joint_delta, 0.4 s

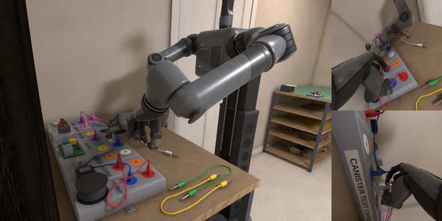R joints 73 6 -116 67 5 -83 87, 635 62 74, 61 -55 -57, 79 45 42, 9, tips 17 29 107, 26 64 109, 6 44 75, -13 41 67. L joints 62 73 -85 56 -34 68 80, 595 381 154, 0 0 -100, -24 97 0, 9, tips 17 -28 107, 26 -64 109, 6 -44 75, -13 -40 67. Torso joints 752. Base. Camera 762 864 408, -40 -87 -28, -91 41 4

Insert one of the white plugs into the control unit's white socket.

R500500500500500500500492t500504500i499491500m500500501r500500500 L500500500500500500500501t500500500i500499500m500500500r500500500 B500500500
